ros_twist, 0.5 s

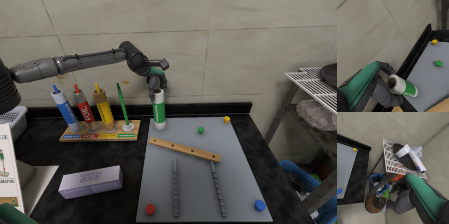R 395 -301 1131, 0 0 -100, 99 -14 0, 11, tips 14 28 124, 15 65 125, 7 44 74, -10 41 66, -22 39 60. L 631 318 993, 0 0 -100, -100 6 0, 68, tips 15 -5 124, 24 -88 125, 6 -88 125, -10 -40 66, -21 -39 60. Base. Head 23 34. Camera 117 35 1353, 71 33 -62, 40 -92 -3

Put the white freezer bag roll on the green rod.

right_twist: {linear: {x: 0.000, y: 0.000, z: 0.000}, angular: {x: 0.00, y: 0.00, z: 0.00}}
right_gripper: {position: 0.011}
right_thumb: {thumb_x: 0.000, thumb_y: 0.000, thumb_z: 0.000}
right_index: {index_x: 0.000, index_y: 0.000, index_z: 0.000}
right_middle: {middle_x: 0.000, middle_y: 0.000, middle_z: 0.000}
right_ring: {ring_x: 0.000, ring_y: 0.000, ring_z: 0.000}
right_little: {little_x: 0.000, little_y: 0.000, little_z: 0.000}
left_twist: {linear: {x: 0.000, y: 0.000, z: -0.004}, angular: {x: 0.00, y: 0.00, z: 0.00}}
left_gripper: {position: 0.033}
left_thumb: {thumb_x: 0.000, thumb_y: -0.030, thumb_z: 0.000}
left_index: {index_x: -0.002, index_y: 0.021, index_z: 0.001}
left_middle: {middle_x: 0.000, middle_y: 0.019, middle_z: 0.000}
left_ring: {ring_x: 0.000, ring_y: 0.000, ring_z: -0.004}
left_little: {little_x: 0.000, little_y: 0.000, little_z: -0.004}
cmd_vel: {linear: {x: 0.000, y: 0.000}, angular: {z: 0.000}}
head: {pan: 0.00, tilt: 0.00}
